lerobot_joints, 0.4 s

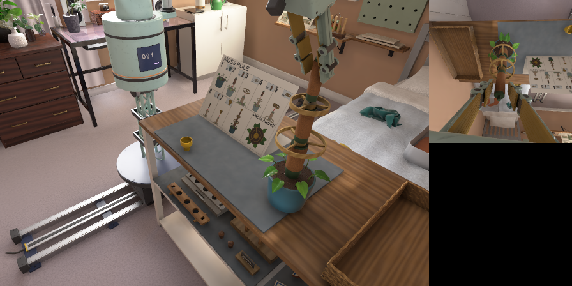R joints 11 55 57 31 72 -104, 1047 -24 464, 6 48 -88, -99 13 0, 46. Torso joints 317. Camera 1377 -596 698, -62 51 -60, 62 78 2
{"j1.pos": 10.6, "j2.pos": 55.4, "j3.pos": 56.8, "j4.pos": 30.5, "j5.pos": 72.1, "j6.pos": -103.6, "grip.pos": 26, "t1.pos": 316.9}

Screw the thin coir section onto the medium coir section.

{"j1.pos": 4.9, "j2.pos": 54.1, "j3.pos": 54.9, "j4.pos": 12.2, "j5.pos": 70.9, "j6.pos": -91.2, "grip.pos": 26, "t1.pos": 316.9}
